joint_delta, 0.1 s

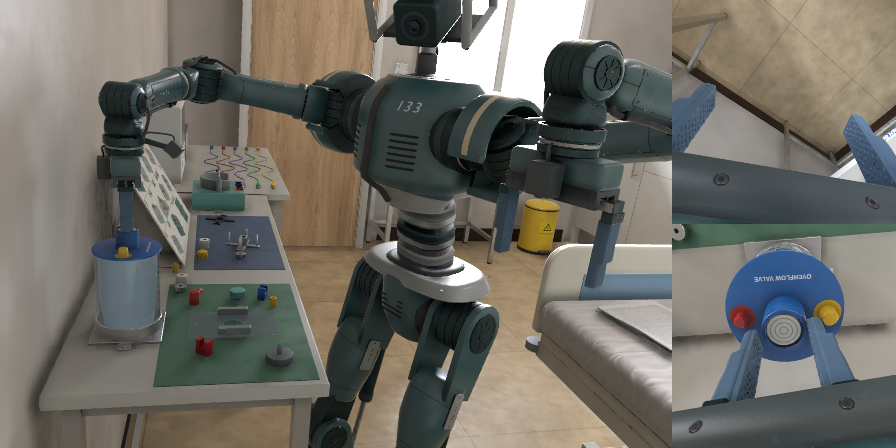R joints 100 31 -102 77 -80 86 -119, 548 -180 213, 0 -1 -100, 28 96 -1, 40. L joints 49 110 -32 115 -70 101 -166, 279 473 327, 1 1 -100, -1 100 1, 110. Torso joints 473. Base. Camera 861 818 544, -59 -75 -30, -80 60 8

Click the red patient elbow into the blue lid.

R530523494541516511486500 L501501500501501500501500 B500500500
